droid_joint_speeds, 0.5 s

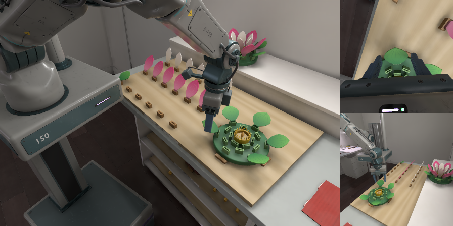R joints -1 58 50 104 -58 50 -118, 463 302 88, -2 -1 -100, -31 95 0, 65. Torso joints 572. Base. Camera 689 -186 549, -48 61 -63, 79 61 -2

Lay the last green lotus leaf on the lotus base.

[-0.11, -0.34, 0.00, 0.32, 0.20, -0.15, 0.84, 0.41, 0.000, 0.000, 0.000, 0.000]
